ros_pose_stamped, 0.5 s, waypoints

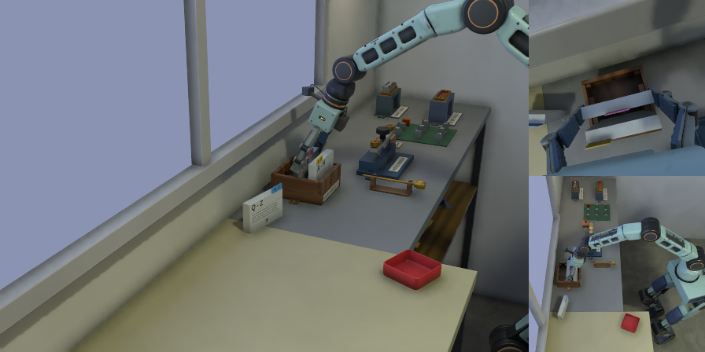R 703 -232 886, 38 -11 -92, -27 -96 0, 126. Base. Camera 513 1439 1551, 16 -91 -39, -98 -17 0
pose: {position: {x: 0.7026, y: -0.2324, z: 0.8861}, orientation: {x: 0.971, y: -0.133, z: 0.198, w: 0.028}}
gripper: {position: 0.1263}
base: {forward: 0.0000, left: 0.0000, turn_left: 0.000}

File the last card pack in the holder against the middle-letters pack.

pose: {position: {x: 0.7026, y: -0.2323, z: 0.8952}, orientation: {x: 0.971, y: -0.133, z: 0.198, w: 0.028}}
gripper: {position: 0.1380}
